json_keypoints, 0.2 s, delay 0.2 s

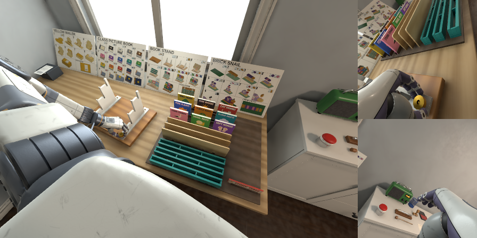R 501 -405 377, 53 0 -85, 85 0 53, 96, tips 15 -12 123, 21 106 124, 4 106 125, -13 107 122, -28 104 102. L 261 561 51, 0 0 -100, -81 58 0, 24, tips 15 -28 124, 24 -67 125, 6 -67 125, -10 -40 65, -21 -39 59. Base. Head 37 52. Camera 110 44 749, 49 36 -79, 60 -80 0
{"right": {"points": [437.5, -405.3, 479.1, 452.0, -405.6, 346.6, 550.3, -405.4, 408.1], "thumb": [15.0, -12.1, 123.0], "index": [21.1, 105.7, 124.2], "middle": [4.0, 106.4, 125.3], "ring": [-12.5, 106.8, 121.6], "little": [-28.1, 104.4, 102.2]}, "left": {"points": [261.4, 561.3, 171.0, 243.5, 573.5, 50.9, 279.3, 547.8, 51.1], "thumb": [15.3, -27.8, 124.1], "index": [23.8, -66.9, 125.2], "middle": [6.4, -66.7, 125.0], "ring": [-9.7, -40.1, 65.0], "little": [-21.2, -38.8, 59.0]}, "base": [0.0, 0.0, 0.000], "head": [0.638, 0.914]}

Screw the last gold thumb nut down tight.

{"right": {"points": [437.9, -404.4, 479.0, 452.2, -405.1, 346.5, 550.6, -404.6, 407.9], "thumb": [14.9, -12.0, 123.1], "index": [21.1, 105.6, 124.2], "middle": [3.9, 106.3, 125.3], "ring": [-12.6, 106.7, 121.6]}, "left": {"points": [261.6, 560.9, 171.1, 257.9, 572.0, 50.9, 266.9, 547.3, 51.2], "thumb": [16.5, -39.1, 121.3], "index": [23.0, -61.5, 124.4], "middle": [6.2, -61.3, 123.3], "ring": [-9.9, -40.3, 62.9], "little": [-20.3, -39.1, 57.1]}, "base": [-0.1, 0.2, 0.000]}
